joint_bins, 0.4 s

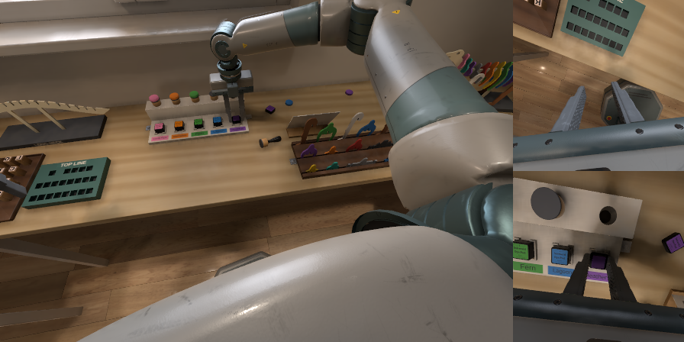R joints 95 28 -106 89 -86 76 -109, 661 -148 34, 0 -1 -100, -19 -98 1, 32. L joints 125 73 -114 126 -77 92 -110, 445 398 186, 0 0 -100, 32 -95 0, 50. Torso joints 596. Base. Camera 119 -23 547, 49 -19 -85, -35 -94 0

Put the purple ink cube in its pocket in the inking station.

127 128 128 128 127 127 128 55 128 128 128 128 128 128 128 99 128 128 128 128
